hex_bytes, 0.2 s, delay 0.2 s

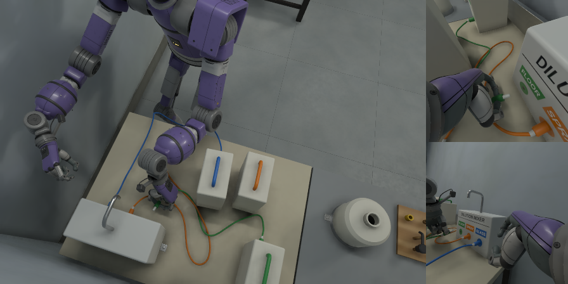R -423 940 285, 60 69 -40, 7 -55 -83, 12, tips 18 28 106, 18 66 107, 7 43 74, -10 40 66. L -147 1016 204, -47 85 -23, -86 -40 30, 3, tips 18 -34 106, 23 -58 108, 7 -46 63, -10 -43 56. Base. Camera 1840, 5 91 41, 100 -5 0

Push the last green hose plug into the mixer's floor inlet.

800800800800800800DEA80080080080080080080080080080080080084380480A8067D27F4FFF7F984B8267EE7C28328008007F2800800800800800800
